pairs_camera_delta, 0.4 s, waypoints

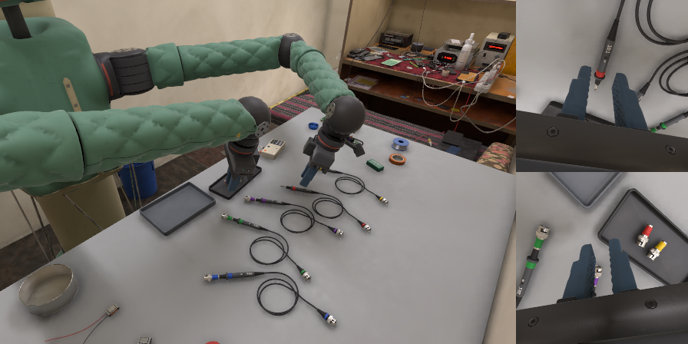R -68 28 800, -25 68 68, -26 -73 63, 17. L 128 17 844, -35 71 62, -21 58 -79, 24. Camera 563, 2 -80 -60

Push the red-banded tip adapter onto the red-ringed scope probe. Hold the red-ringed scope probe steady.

R: position x=+8 y=-25 z=+46 rotation rx=-10.1 ry=+19.4 rz=+30.7 | L: position x=+0 y=+0 z=+0 rotation rx=-0.1 ry=-0.1 rz=+0.1
